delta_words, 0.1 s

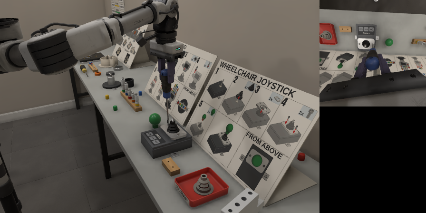R 11 304 854, -1 100 1, -64 -1 77, 31. Base. Camera 541, -2 43 90, 100 4 0

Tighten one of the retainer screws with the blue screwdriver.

R right 1 near 1 ccw 28 close 9 B500500500
